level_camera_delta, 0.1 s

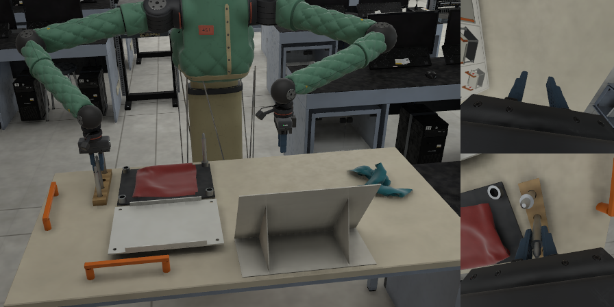R -525 913 1678, 0 100 0, -99 0 -12, 17. L 167 802 1604, 0 100 0, -6 0 100, 38. Base. Camera 1029, -1 46 89, 100 2 0

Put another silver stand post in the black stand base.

R501465501500500500483 L500500500 B500500500
